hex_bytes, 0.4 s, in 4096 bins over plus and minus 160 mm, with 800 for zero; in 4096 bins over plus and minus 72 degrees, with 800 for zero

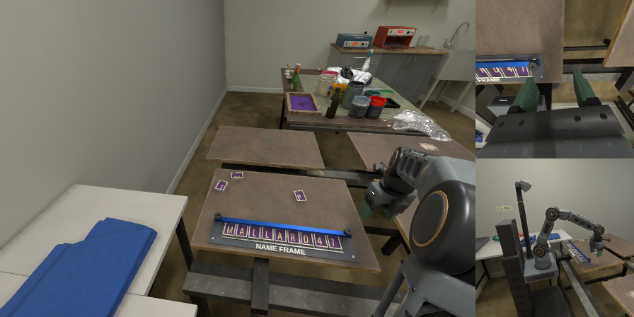R 418 496 380, 0 100 0, 100 0 1, 60. Base. Head 9 37. Camera 628, 0 61 79, 100 0 0

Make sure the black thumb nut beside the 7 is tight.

80C9706FD8048037905B9800800800800800
